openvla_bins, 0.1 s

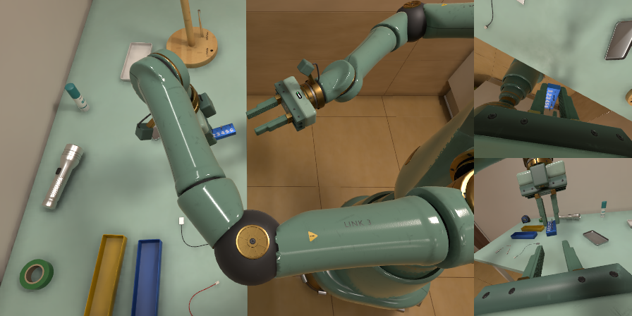R 42 -81 720, -90 43 1, -38 -82 42, 36. L -61 -51 691, 28 35 89, -33 -84 43, 23. Camera 748, -1 -46 -89

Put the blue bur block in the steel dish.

140 122 128 128 128 128 84 124 126 131 126 139 149 0
